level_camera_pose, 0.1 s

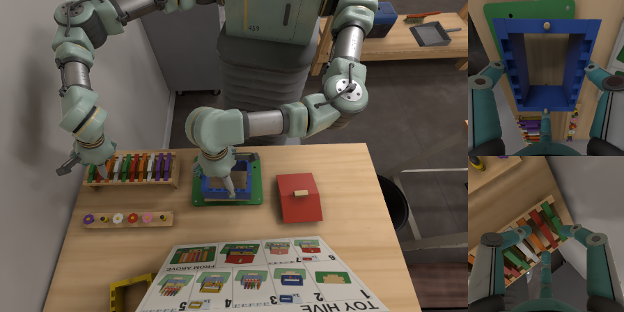R -422 606 293, -38 93 -1, -48 -19 86, 54, tips 0 -35 147, 30 18 147, -30 18 147. L -56 604 249, 0 100 0, 48 -1 -88, 110, tips 0 67 147, 57 -32 147, -49 -28 147. Base. Camera 705, -3 89 46, 100 3 0
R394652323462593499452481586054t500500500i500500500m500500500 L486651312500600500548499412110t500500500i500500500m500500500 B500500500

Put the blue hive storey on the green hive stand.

R394652323462593500452481586054 L484651313500600500552499414095t502482501i482520500m509507500
